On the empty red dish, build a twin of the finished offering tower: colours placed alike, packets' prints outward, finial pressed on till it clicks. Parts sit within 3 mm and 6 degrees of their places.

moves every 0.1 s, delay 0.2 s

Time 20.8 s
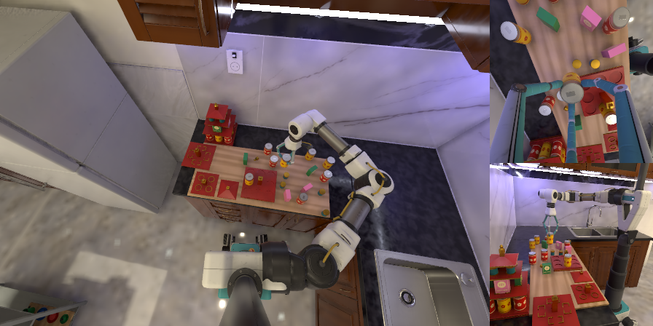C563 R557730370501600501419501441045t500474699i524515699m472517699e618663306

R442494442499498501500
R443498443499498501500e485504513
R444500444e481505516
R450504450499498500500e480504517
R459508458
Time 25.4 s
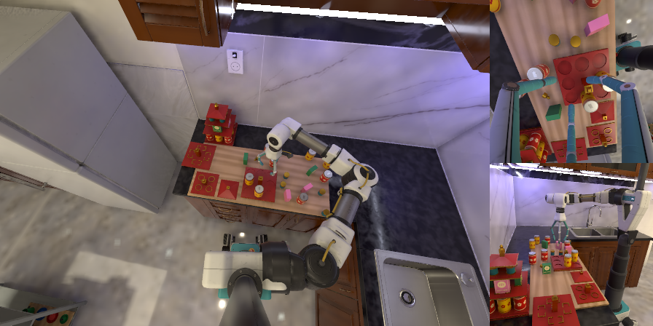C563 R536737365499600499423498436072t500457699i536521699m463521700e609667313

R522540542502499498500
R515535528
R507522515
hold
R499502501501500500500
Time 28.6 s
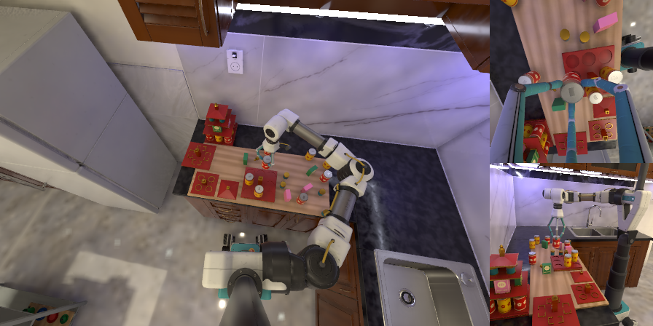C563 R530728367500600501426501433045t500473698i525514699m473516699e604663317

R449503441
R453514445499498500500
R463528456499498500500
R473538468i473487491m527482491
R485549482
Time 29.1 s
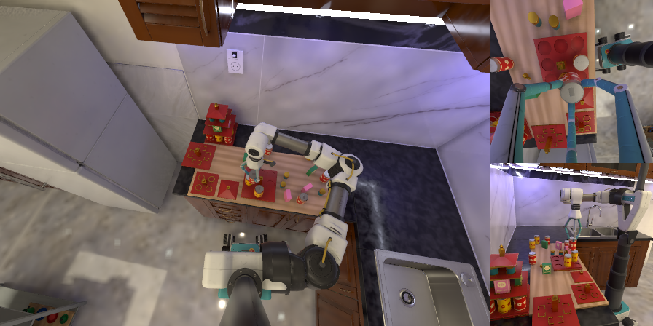C563 R510728344500600501429501430045t500473698i525514699m473516699e596664323

R493555491
R498551496
R499540498
R499523499i474486491m528484491
hold
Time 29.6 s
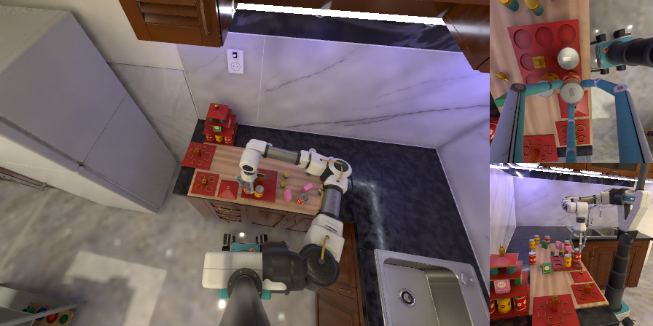C563 R505748337500600500429500429045t500473698i524515699m472516699e592674323

hold
hold
R499499499
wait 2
R499501500500500501500
R499503501499500501500
R499506501
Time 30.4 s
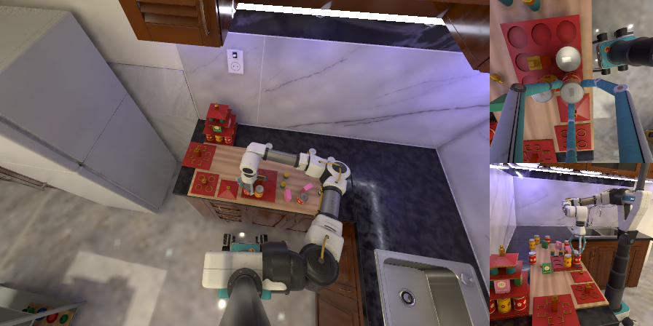C563 R505753338500600500429500429045t500473698i524515699m472516699e592678322

R499506500
R498506499
R499505499
R499505499t500518495i474485490m528485490
R499504499
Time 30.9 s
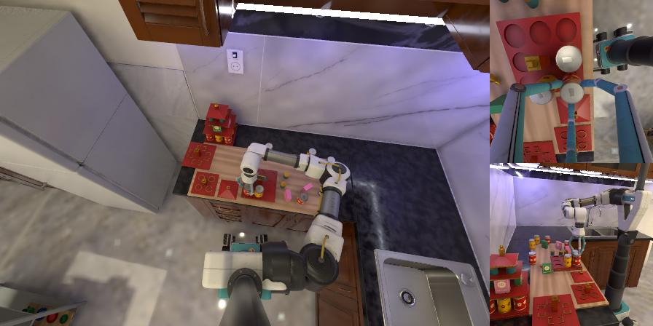C563 R505755338499600499429499429045t500473698i524515699m472516699e593679322

R499503499
hold
R499500499
hold
hold
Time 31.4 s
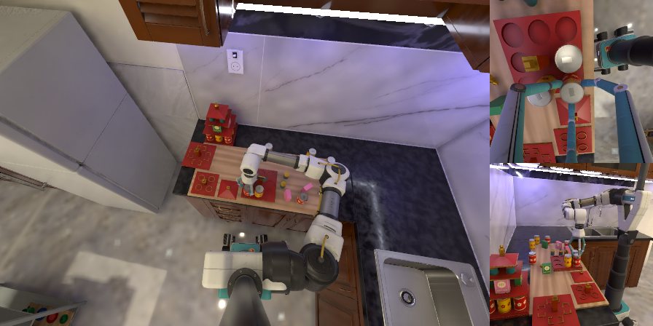C563 R505757338499600499429499429045t500473698i525514699m473516699e592680322

Rt500509498i486493496m514492496
R499499499t500499500i500500501m500500501
Ri501500500m499500500
Rt500499500i501501500m499501500
R499497499t500498500i501501499m499501499
R499493499t500498500i502501500m498501500
R499482499t500490500i508504500m493503500e503488502
R499471499t500489500i509505500m492504500
R501465501t500491501i507504500m496502500
R506465503
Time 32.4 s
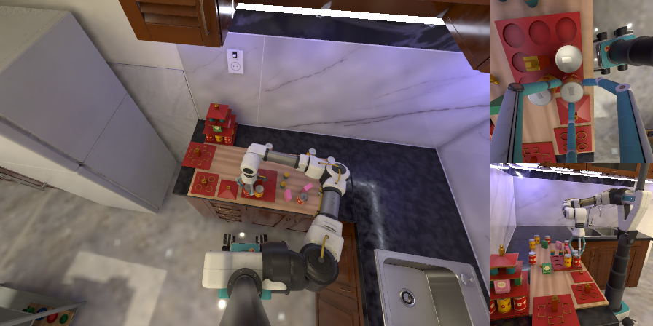C563 R505755338499600499429499429057t500467699i529517699m468519699e593679322

R520473511
R535482520
R552490529
R562494536500499500500
R568496539
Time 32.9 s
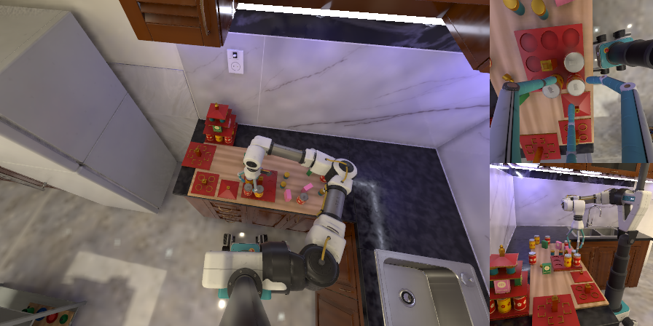C563 R511743341499600499429499429071t500458700i536521699m464521699e598672321

R570498541
R570499541
R570500541501500499500
R570501541
R571502541
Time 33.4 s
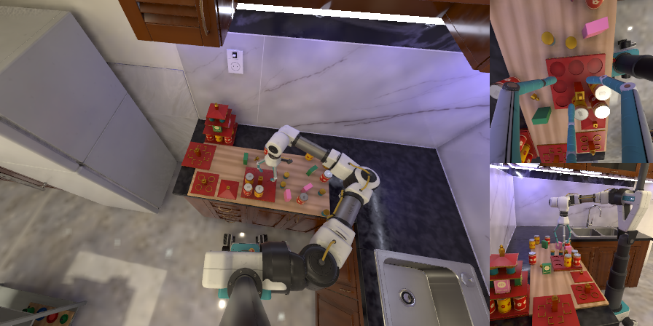C563 R537742357499600499430498429071t500458700i536521699m464521699e613669310

R571502540501499499500e515494485
R570503540e511494489
R570504540
R570505541
R570506541
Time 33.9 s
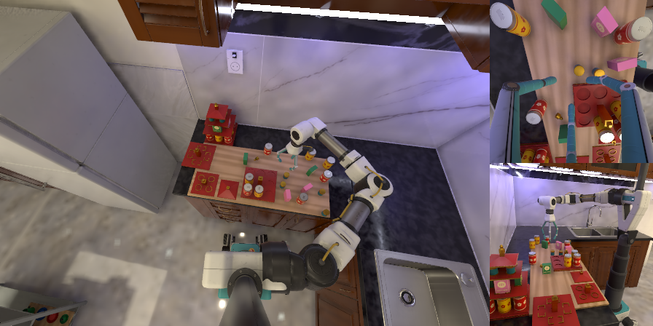C563 R566743374499600499431499428071t500458700i536521699m464521699e619667303

R570507541
R567510539
R562513536
R549515528
R534515519
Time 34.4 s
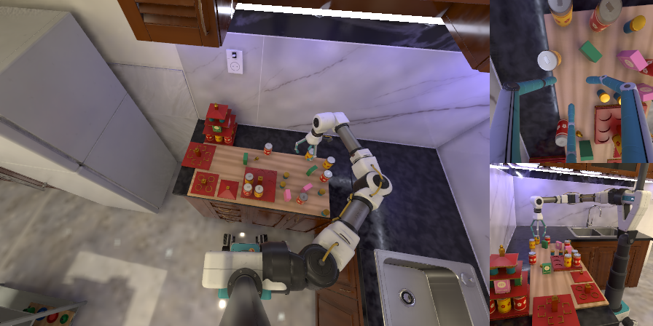C563 R594747391499600499431498428071t500458700i536521699m464521699e617667305

R517510509
R507505503
hold
R499499499501499499500
hold
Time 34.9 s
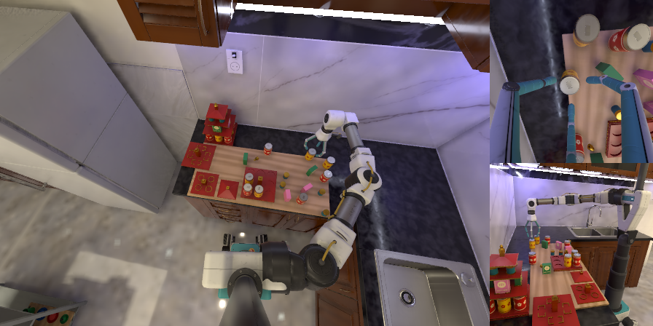C563 R609752399499600499431499428071t500458700i536521699m464521699e612668310

hold
hold
R499506500500501500500t500505500i496498500m504497500
R500514501
R500520501t500505500i496497500m504498500
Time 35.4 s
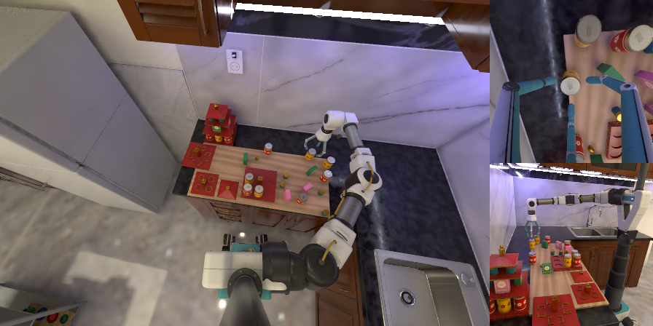C563 R609752399500600500431500427071t500458700i536521699m464521699e612668310

R499519500t500505500i496497500m504498500
R499514499t500505500i496498500m504498500
R498509498t500505500i496498500m504498500
Rt500505500i496498500m504498500
Rt500505500i496498500m501500500
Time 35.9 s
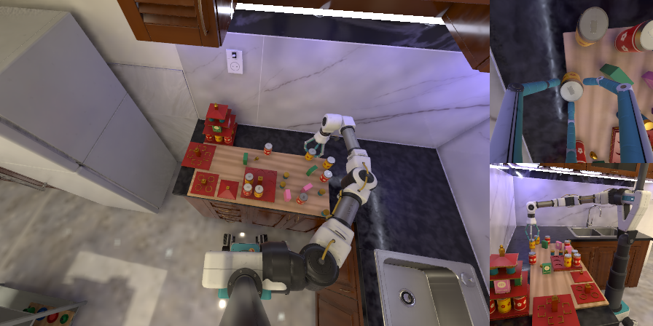C563 R609759400500600500431499428054t500467700i529517699m470517700e610672311

Rt500505500i496498500m499500500
R499499498t500501500i499499500m502499500
Rt500508497i490494497m513493497
R499498498t500516495i480488494m523487494
R498490498t500522494i474485491m528484491
R495482497
R482477493t500520494
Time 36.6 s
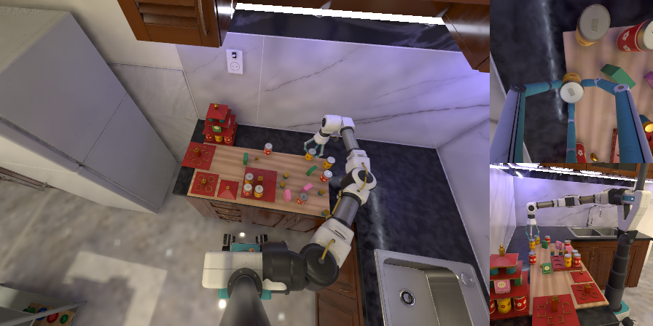C563 R609761400500600500431500428046t500473699i525515699m472516699e610672311

R467478487i474485491m527483491
R450481479500499500500
R438483474500498500500
R429485472500498500500
R426487470500498500500
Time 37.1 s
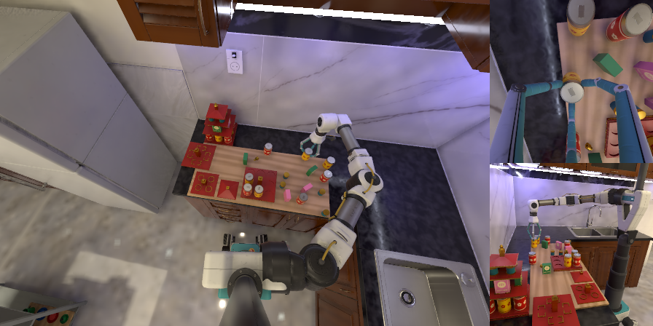C563 R599754396500600500431500428045t500474699i525515699m473517699e613670308

R425488470500498500500
R425489470499497500500
R425490470499497501500e490498510
R425491470499497501500
R425492470t500519495i474486491
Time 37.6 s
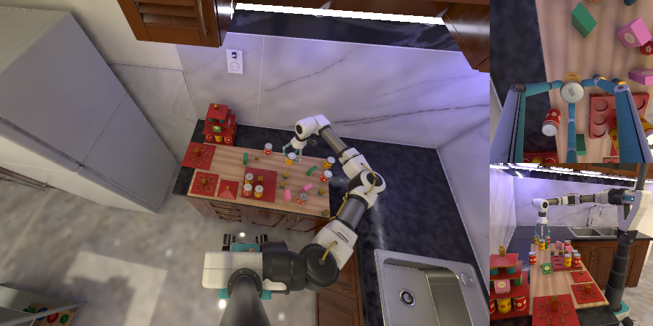C563 R569749385501600501434501425045t500474698i525515699m473517699e615669307

R426493470499498500500
R427494471500498500500
R431496473
R442500477500498501500
R456505482
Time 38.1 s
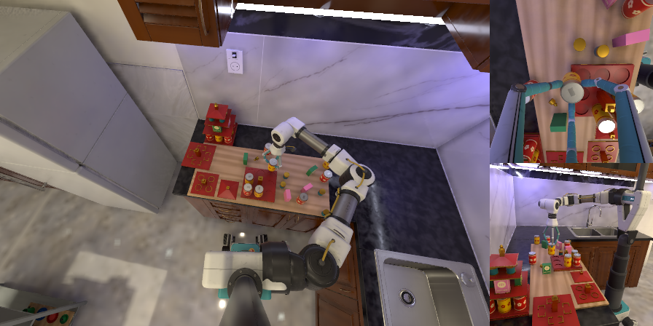C563 R540747373501600501436501423045t500474699i525515699m473517699e607669314

R474512489
R488517494
R496515497
hold
hold
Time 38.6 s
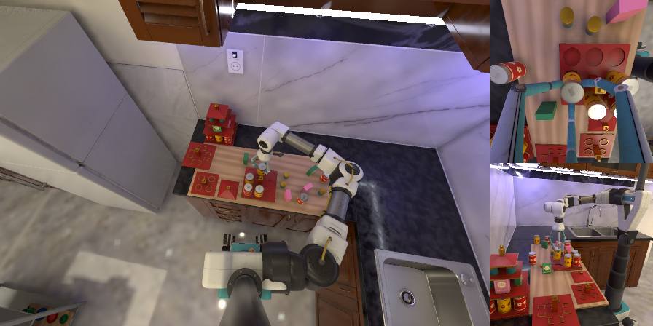C563 R527751368500600500437500422045t500474699i525515699m473517699e601672319

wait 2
R500500499499500501500t500518495i473486491m527482490
R500502500
R500505500498500501500
R499506499
R499506499
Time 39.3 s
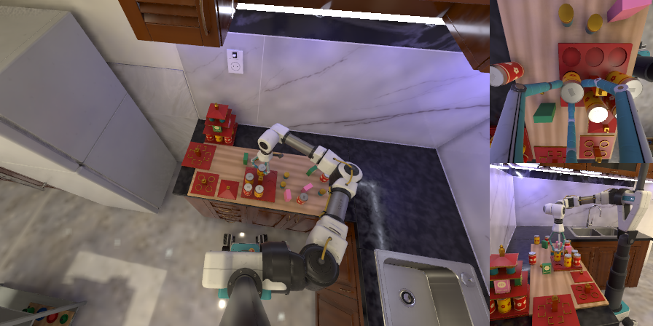C563 R527753368499600500437499422045t500474699i524515699m472516699e601674318

R499505499i474486491m527484491
R499504499
R499504499
R499502499501500500500
hold
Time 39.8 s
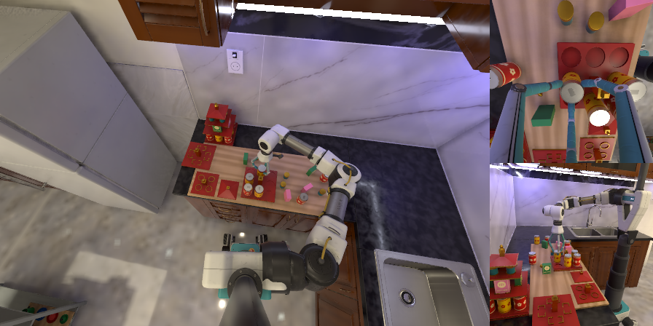C563 R527756368499600498437498422045t500474699i524515699m472516699e600675318

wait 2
Rt500509498i486493496m514492496
R499499499t500499500i500500501m500500501
Ri501500500m499500500
R499498499t500499500i501501500m499500500
R499497499t500498500i501501500m499501500
R499493499t500497500i502501500m498501500
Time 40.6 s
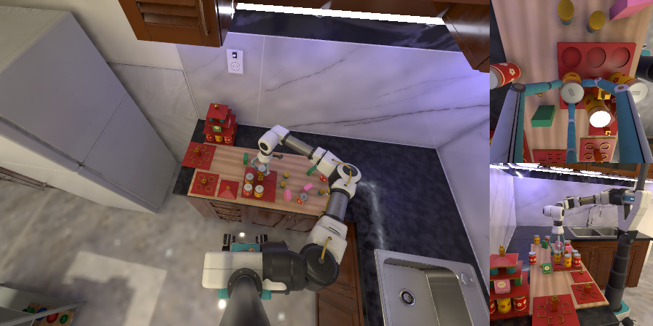C563 R527757368498600499437498422049t500472699i526516700m471517700e600675318

R499483499t500490501i507503500m493504500
R499472500t500488501i509504500m492504500
R501466506m495502500
R504466516i504502500m499500500
R510469535
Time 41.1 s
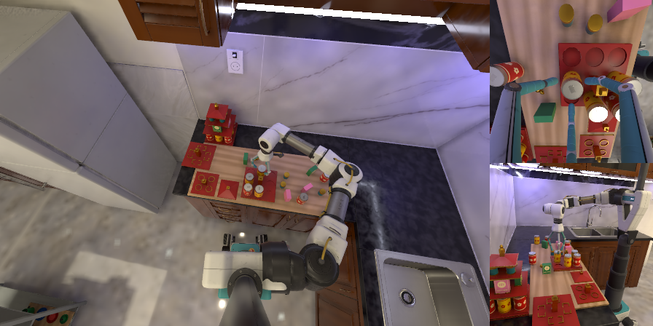C563 R527751368498600499437498422069t500460700i534520700m463521700e601674318

R515475552500499499500
R520485566
R522497572501498499500
R522512571
R520523564502499499500
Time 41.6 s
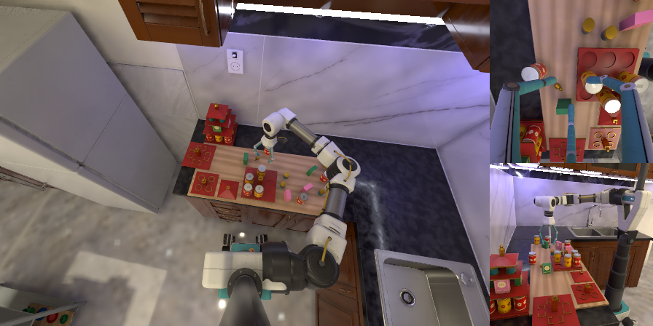C563 R532741386499600498438498422072t500458700i536521699m463521700e596668322

R516528549502499498500
R511527533
R505518518
R502509507
hold
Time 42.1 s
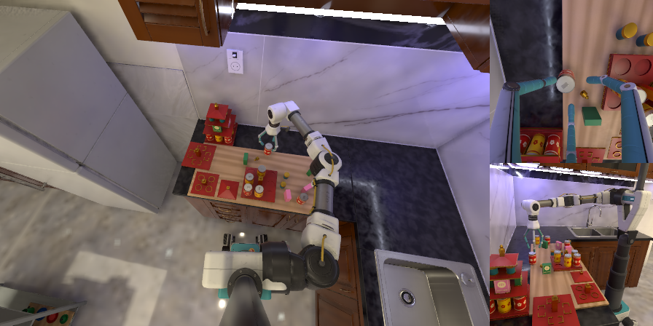C563 R540750408500600499439499421072t500458700i536521699m463521700e581669328

hold
hold
hold
R499507502t500505500i496497500m505497500
R499515504
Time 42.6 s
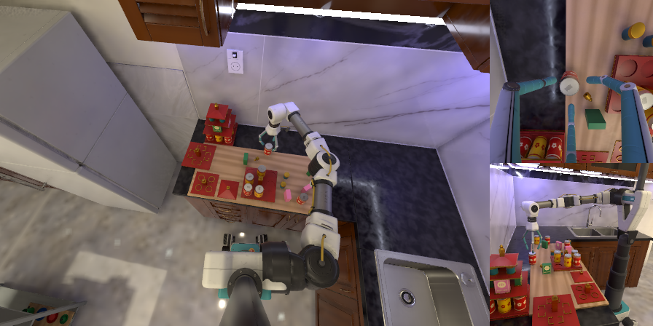C563 R540752409500600500439500421072t500458700i536521699m463521700e579670329

R499521504t500505500i496497500m505497500
R499520502t500505500i496498500m505497500
R499515499t500505500i496498500m505497500
R499510498t500506500i496498500m505497500
Rt500506500i496497500m501500500
